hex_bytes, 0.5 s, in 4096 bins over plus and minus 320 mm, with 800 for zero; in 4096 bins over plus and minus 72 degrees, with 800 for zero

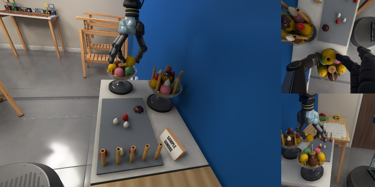R -20 236 603, 5 98 -20, -94 -2 -33, 43, tips 0 -35 176, 30 98 175, 0 32 178, -30 95 176. Camera 462, 7 59 81, 99 -12 0

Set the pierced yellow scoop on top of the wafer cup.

69089A6B57977EF9EDCFD8008008008007F6801800800800800800800
